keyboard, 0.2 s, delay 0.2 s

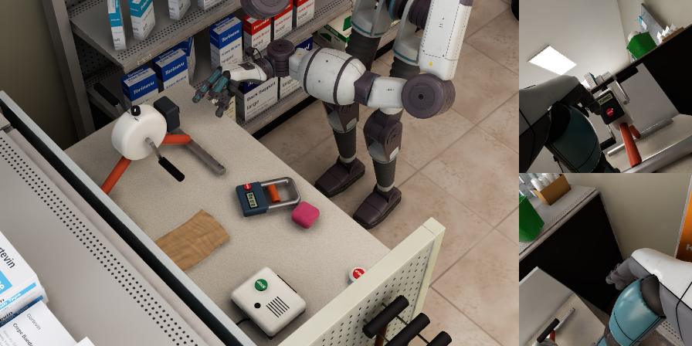R -372 1230 1730, 8 67 -74, -91 36 22, 119, tips 21 -14 152, 30 130 154, 6 130 155. L -142 1580 1536, -61 57 -55, 42 82 39, 75, tips 21 7 153, 22 -124 154, 9 -54 93. Camera 2453, 0 77 63, 100 0 0

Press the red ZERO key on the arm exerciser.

L> d6 r3 w2 x1
